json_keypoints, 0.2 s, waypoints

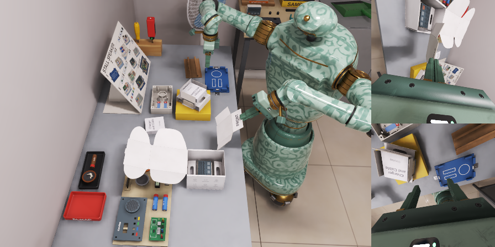R 399 -320 215, 1 0 -100, -71 -70 -1, 68. L 564 75 257, 57 -47 -67, 51 -43 74, 0. Base. Camera 1241 569 1126, -41 -52 -75, -79 62 1
{"right": {"points": [398.0, -320.1, 334.8, 430.5, -289.1, 215.2, 368.0, -351.0, 214.5]}, "left": {"points": [495.1, 131.7, 337.6, 568.8, 70.4, 264.7, 558.4, 79.1, 249.7]}, "base": [0.0, 0.0, 0.000]}

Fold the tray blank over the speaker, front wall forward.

{"right": {"points": [399.0, -320.6, 334.3, 431.4, -289.5, 214.7, 368.9, -351.4, 214.0]}, "left": {"points": [496.1, 131.3, 337.4, 569.7, 70.1, 264.4, 559.4, 78.7, 249.5]}, "base": [15.7, 1.0, -0.002]}
